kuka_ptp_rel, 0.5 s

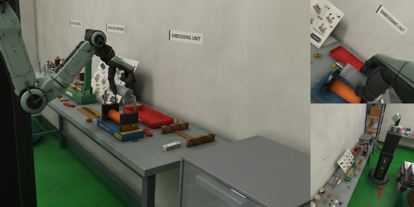R joints -90 8 128 0 -97 -1, 61 486 196, 1 3 -100, -1 100 3, 37, tips 20 27 149, 31 83 150, 9 83 149, -13 51 68. Torso joints 688. Base. Camera 1340 -214 534, -79 55 -26, 56 83 3

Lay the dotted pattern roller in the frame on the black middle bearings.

PTP_REL {A1 0.03, A2 -4.27, A3 -3.58, A4 -0.13, A5 6.88, A6 0.08}
GRIP(21.8)
